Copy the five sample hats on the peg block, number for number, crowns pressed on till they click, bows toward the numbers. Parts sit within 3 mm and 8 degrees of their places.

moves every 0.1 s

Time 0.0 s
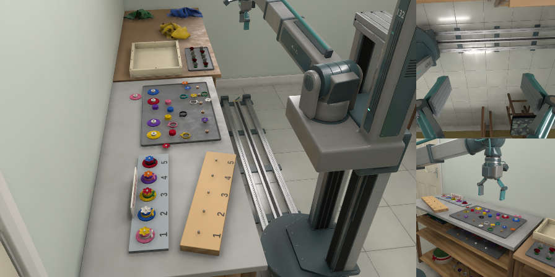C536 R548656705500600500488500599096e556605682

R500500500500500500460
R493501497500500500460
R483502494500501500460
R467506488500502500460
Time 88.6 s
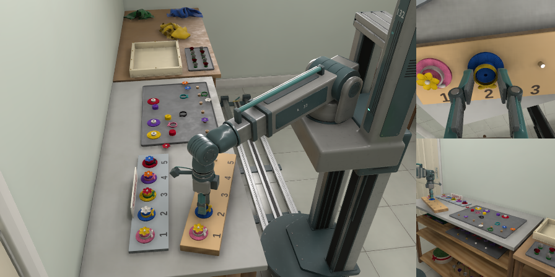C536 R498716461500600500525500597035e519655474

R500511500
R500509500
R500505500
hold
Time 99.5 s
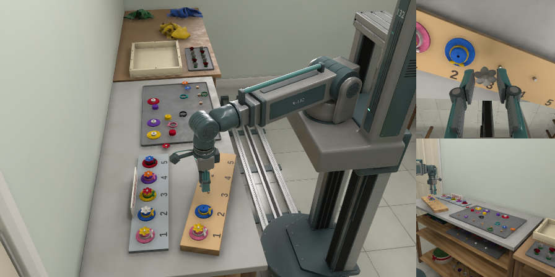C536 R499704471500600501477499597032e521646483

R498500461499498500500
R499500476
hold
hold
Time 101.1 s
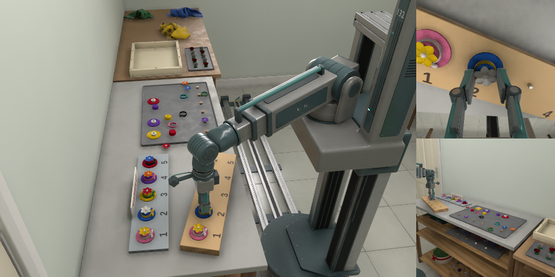C536 R498715461500600500476500597032e519655474

R500503500
hold
hold
R500501500500499499510
hold
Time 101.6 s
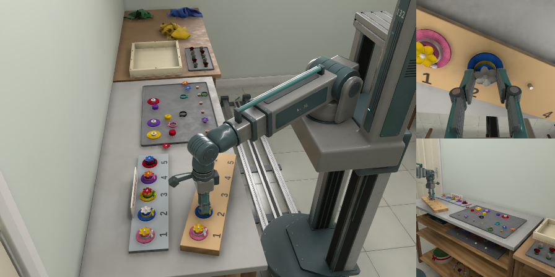C536 R498716461500600500475500597035e519655474

hold
R500500500500500500500
hold
hold
R500490500
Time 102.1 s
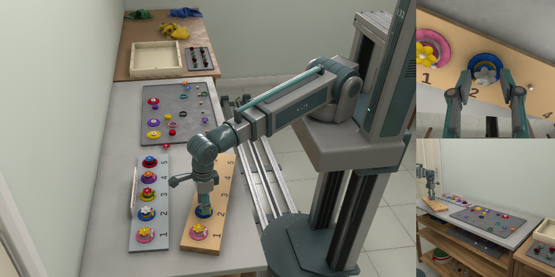C536 R498716461500600500475500597042e519655474

R500480500
R500475500
R500479500
R500488500
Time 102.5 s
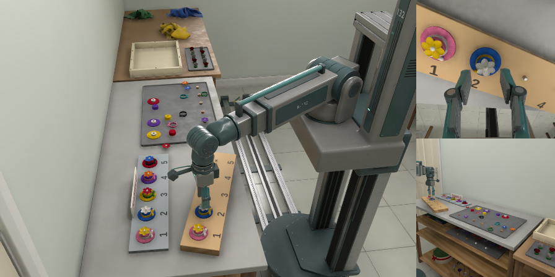C536 R498708461500600500475500597042e519650474

R500495500
hold
hold
B500499499
B500495493
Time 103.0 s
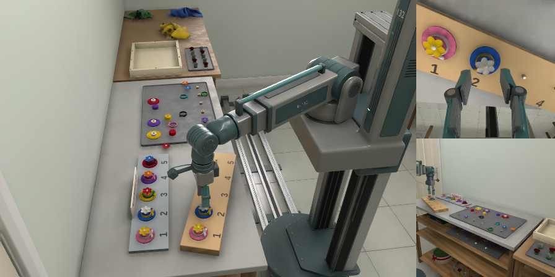C536 R498708461500600500475500597042e519648475

B500486481
B500475467
B501465454
B502457443
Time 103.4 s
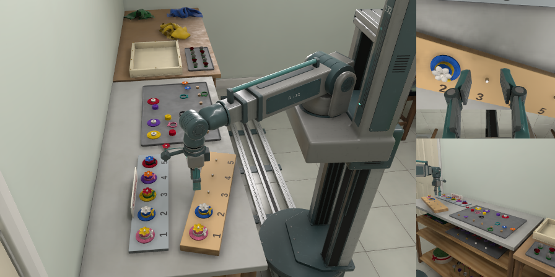C536 R490708485500600500485500599042e513649492

B504449433
B507444426
B511441422
B514441421
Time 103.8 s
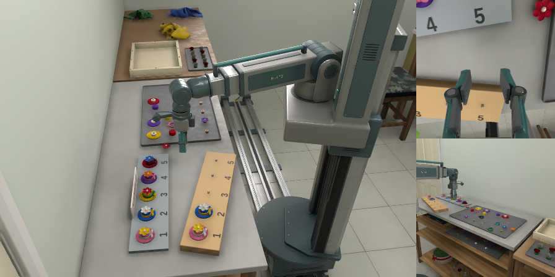C536 R477708537500600500507500600042e502649537

B517443423
B519448427
B520454434
B519461442
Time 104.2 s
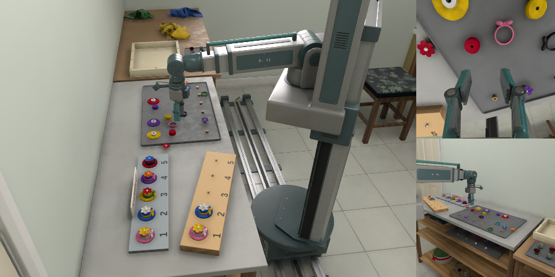C536 R472708588500600499527500596042e497649585

B517470453
B513479466
B507488481
hold
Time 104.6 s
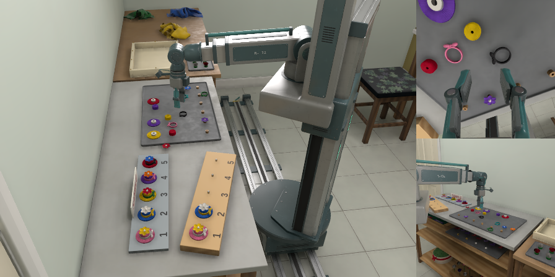C536 R471708610500600499535500594042e496649608

hold
hold
hold
hold
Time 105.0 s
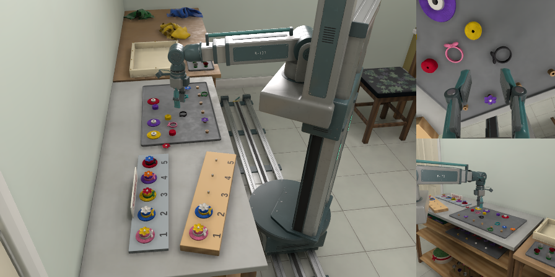C536 R471707609500600500535500594042e496649608

R493500491500499500493
R485500482
R474500469500498500500
R467500459500497500500
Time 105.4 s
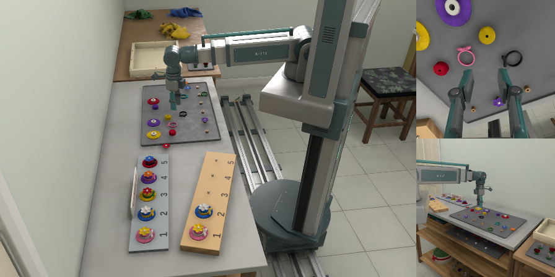C536 R465708602500600500533500594035e492649604

R462502453500496500500
R462506452500496500500
R462514453500496500500
R465520455499497500500
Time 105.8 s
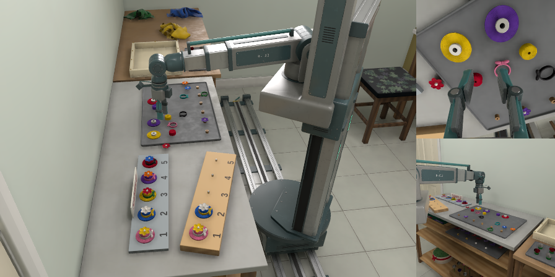C536 R452710586500600501529499596035e478650590

R470518462499497500500
R478512472
R487505484
hold
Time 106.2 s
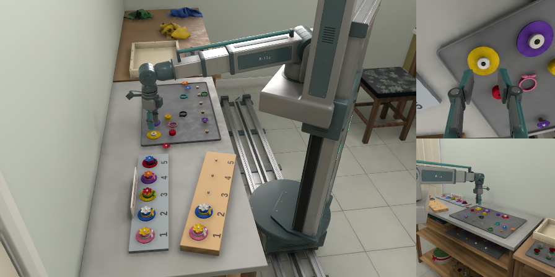C536 R444714577501600500527500596035e469655581

hold
hold
R499510500
R499520499
R499526499
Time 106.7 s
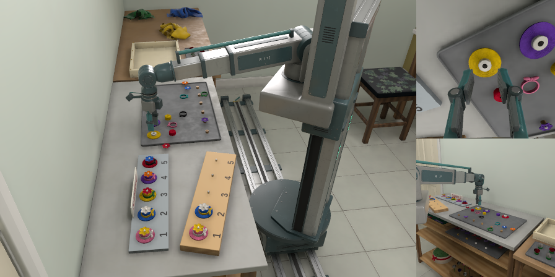C536 R444717576500600500527500596035e468657581

R499523500
R500516500
R500510500
R500505500
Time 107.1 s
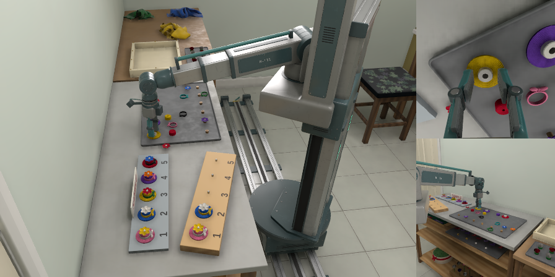C536 R444724576500600500527500596035e468663581

R500502500
hold
R500500500500500500464
hold
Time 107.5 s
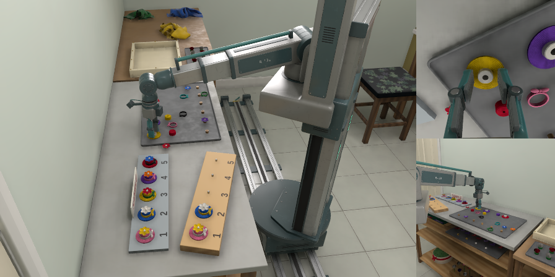C536 R444724576500600500527500596035e468663581

hold
hold
hold
hold
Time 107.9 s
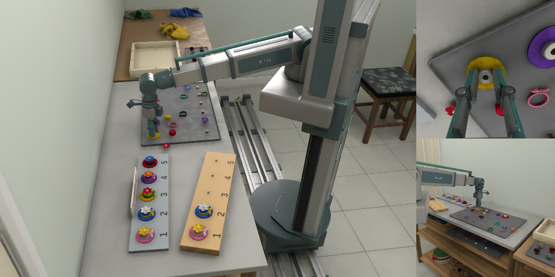C536 R444724576500600500527500596022e468663581

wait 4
R500500499
hold
hold
hold
R500490500
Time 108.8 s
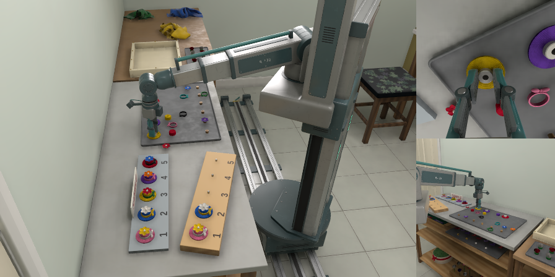C536 R444724576500600500527500596021e468663580

R501478499
R505464493
R510458485
R518459471500499500500
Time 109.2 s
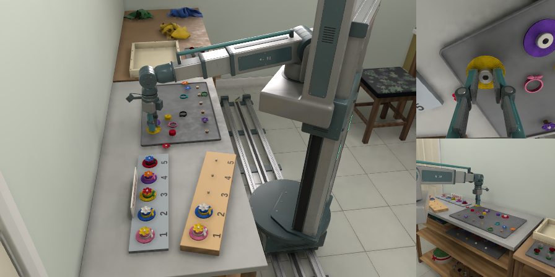C536 R445714574500600500527500596021e469655579

R525465458500498500500
R532476448
R535485443500498500500
R536494442
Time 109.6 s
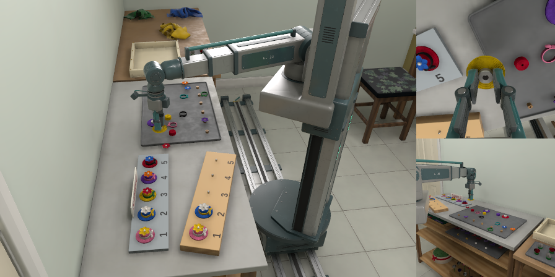C536 R455704558500600500525500597021e479646565

R536498441499498500500
R536500441
R536500441499498500500
R536500441
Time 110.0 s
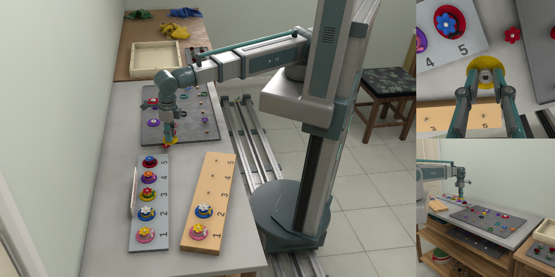C536 R467704537500600500523500597021e490646548

R536500441500498499500
R536500441
R536500440500498499500
R536500440499498500500
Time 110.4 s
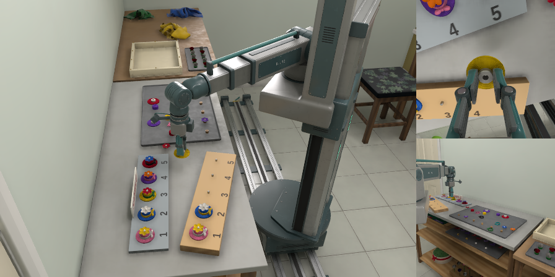C536 R479704516500600501521499598021e500646531

R536500441499498500500
R534500444
R532500448
R526500457499499499500
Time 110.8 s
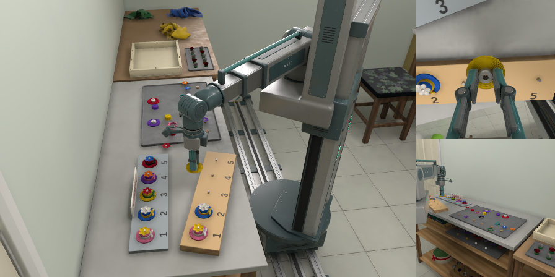C536 R491704496500600500519500598021e509646514

R520500467
R512500481
hold
R502500498500500500500
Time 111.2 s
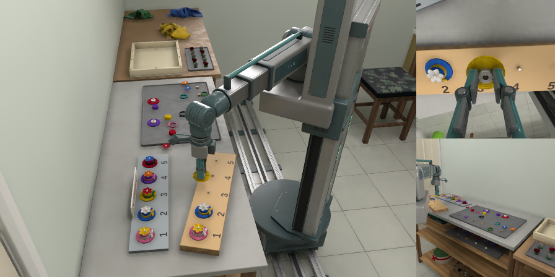C536 R496704488500600500518500598021e513646506

R500500500
hold
R501501499
R507508494
R513515488
